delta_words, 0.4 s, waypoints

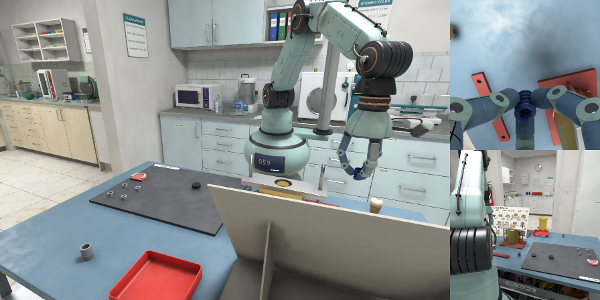R 324 229 505, -1 100 -1, -93 -1 -37, 14, tips 0 -15 146, 13 7 146, -13 8 146. Base. Camera 1262, 0 32 95, 100 0 0

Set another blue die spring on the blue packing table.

R right 45 down 106 away 15 ccw 6 close 14t500505498i494497497m507495496 B500500500
